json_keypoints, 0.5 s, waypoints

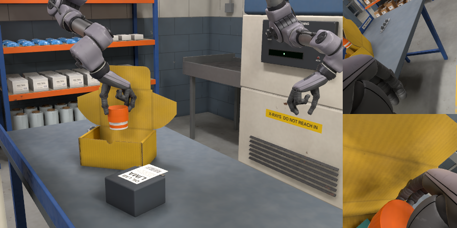R 94 -276 184, -1 0 -100, -31 95 0, 59, tips 14 10 124, 24 83 126, 5 85 125, -12 43 55, -28 40 51. L 231 334 165, 0 0 -100, 54 84 0, 28, tips 15 -25 124, 22 -68 125, 5 -68 126, -11 -40 66, -27 -38 59. Base. Camera 1377 -450 505, -93 26 -26, 27 96 -1
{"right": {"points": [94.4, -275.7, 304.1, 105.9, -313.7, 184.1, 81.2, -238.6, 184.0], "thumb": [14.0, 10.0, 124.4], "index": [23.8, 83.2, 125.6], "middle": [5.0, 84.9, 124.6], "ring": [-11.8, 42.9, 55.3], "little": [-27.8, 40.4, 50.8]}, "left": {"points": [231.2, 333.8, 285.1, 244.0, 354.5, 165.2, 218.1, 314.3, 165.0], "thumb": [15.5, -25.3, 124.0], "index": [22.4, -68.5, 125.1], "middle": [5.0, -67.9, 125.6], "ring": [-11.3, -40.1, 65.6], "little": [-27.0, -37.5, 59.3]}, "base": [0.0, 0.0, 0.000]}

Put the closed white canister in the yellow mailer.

{"right": {"points": [91.9, -279.1, 261.9, 101.7, -310.4, 142.2, 81.8, -250.1, 141.6], "thumb": [18.2, 49.9, 115.2], "index": [22.8, 64.4, 123.4], "middle": [5.0, 64.9, 119.1], "ring": [-11.6, 42.6, 55.6], "little": [-27.6, 40.5, 50.9]}, "left": {"points": [231.3, 334.1, 285.2, 244.1, 354.7, 165.2, 218.2, 314.5, 165.1], "index": [22.4, -68.0, 125.0], "middle": [5.0, -68.1, 125.1], "ring": [-11.4, -40.1, 65.7], "little": [-27.3, -37.6, 58.8]}}
